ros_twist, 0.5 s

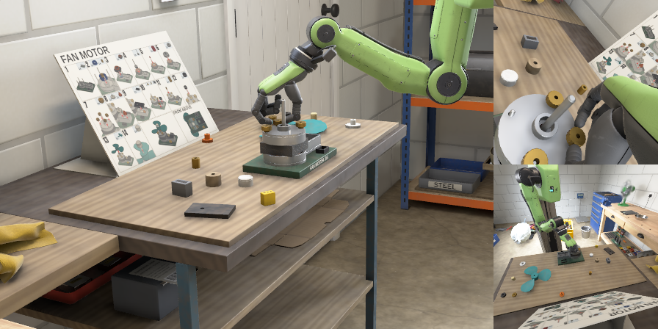R 477 -141 98, 0 0 -100, 100 5 0, 13, tips 17 27 107, 20 66 108, 6 44 70, -10 42 62. Base. Camera 607 1443 491, -4 -96 -29, -100 5 -4

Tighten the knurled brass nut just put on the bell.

twist: {linear: {x: 0.000, y: 0.000, z: 0.000}, angular: {x: 0.00, y: 0.00, z: 0.00}}
gripper: {position: 0.000}
thumb: {thumb_x: -0.006, thumb_y: 0.019, thumb_z: -0.002}
index: {index_x: 0.004, index_y: -0.023, index_z: -0.004}
middle: {middle_x: 0.000, middle_y: 0.000, middle_z: 0.000}
ring: {ring_x: 0.000, ring_y: 0.000, ring_z: 0.000}
cmd_vel: {linear: {x: 0.000, y: 0.000}, angular: {z: 0.000}}
